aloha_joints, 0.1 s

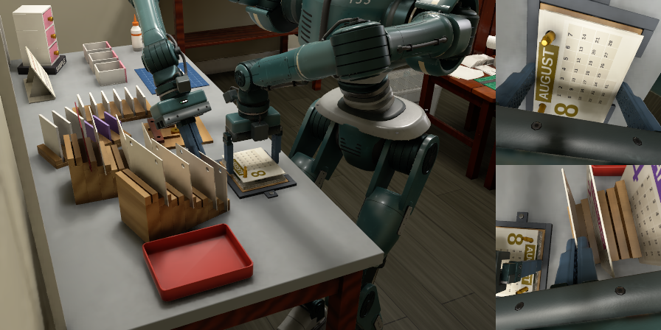R joints 107 42 -122 107 -62 37 -36, 456 -79 901, 7 56 -82, 99 -13 0, 1. L joints 98 1 -114 106 -89 65 -11, 316 -53 830, 0 0 -100, -92 40 0, 99. Torso joints 354. Base. Camera 1125 682 1464, -63 -59 -51, -68 73 0
[1.707, 0.019, -1.985, 1.851, -1.546, 1.139, -0.188, 0.90, 1.862, 0.738, -2.130, 1.865, -1.081, 0.637, -0.637, 0.01, 0.354, 0.000, 0.000, 0.000]

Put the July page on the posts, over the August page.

[1.705, 0.018, -1.988, 1.850, -1.549, 1.138, -0.188, 1.00, 1.862, 0.738, -2.132, 1.865, -1.084, 0.635, -0.636, 0.00, 0.354, 0.000, 0.000, 0.000]
